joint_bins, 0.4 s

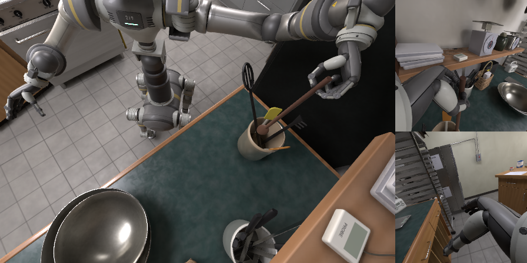R joints 16 46 -5 140 2 -93 115, 517 -321 222, 81 19 -56, 28 -96 8, 81, tips 13 -10 103, 18 89 104, 3 90 105, -11 90 102, -24 88 86. L joints 94 83 -37 75 -82 85 -139, 488 535 496, 38 -64 -66, -87 -49 -2, 3, tips 15 -27 90, 16 -48 91, 6 -38 53, -8 -36 48, -18 -35 43. Torso joints 287. Camera 744 276 820, -37 2 -93, -9 99 6

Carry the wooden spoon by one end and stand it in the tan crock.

128 128 128 128 128 128 128 255 128 128 128 128 128 128 128 128 128 128 128 128 128 128 128 103 150 118 144 151 98 121 0 128 128 128 128 128 128 128 128 128 128 128 128 128 128 128 128
